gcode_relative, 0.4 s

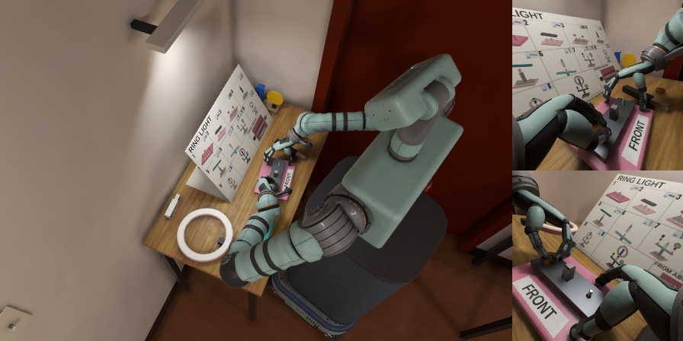R 381 -63 25, -23 35 -91, 80 60 3, 76, tips 15 -5 104, 20 83 105, 9 84 104. L 332 33 46, -8 -64 -76, -99 14 -1, 8, tips 18 -31 102, 20 -47 103, 5 -57 103. Base. Camera -49 609 1364, 31 -38 -87, -77 -64 1

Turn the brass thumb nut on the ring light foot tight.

T1 G91 G1 X0.5 Y-0.7 Z-0.3 A0.0 B0.0 C0.0 S74.1
T2 G91 G1 X0.7 Y0.8 Z-0.1 A0.3 B-0.1 C-6.4 S0.0
T2 M100 (thumb) 0.2 -1.1 -0.3
T2 M100 (index) -0.5 3.4 -0.9
T2 M100 (middle) -0.2 1.0 -0.6
